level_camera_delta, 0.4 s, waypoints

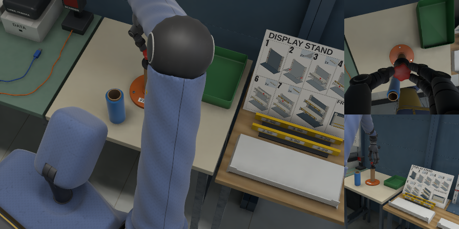R -39 1222 1017, 0 100 0, 82 0 -57, 32, tips 0 -28 176, 15 25 177, -15 28 178. Camera 1445, 2 84 54, 100 -2 0

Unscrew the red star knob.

R496500498500395501485t500520493i500487496m500483495
